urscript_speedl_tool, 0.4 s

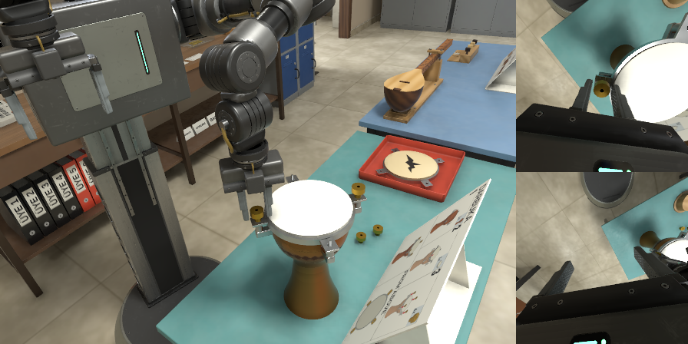R -330 235 539, 0 100 0, 80 0 60, 110. L -48 471 547, 0 100 0, 98 0 17, 35. Base. Camera 780, -6 57 82, 100 10 0

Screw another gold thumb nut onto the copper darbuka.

speedl(in_tool([0.000, 0.000, 0.000, 0.00, 0.00, 0.00]), a=5) # right
rq_move(0) # right
speedl(in_tool([0.001, 0.000, -0.001, 0.00, 0.00, -0.03]), a=5) # left
rq_move(207) # left
set_base([0.000, 0.000, 0.000])
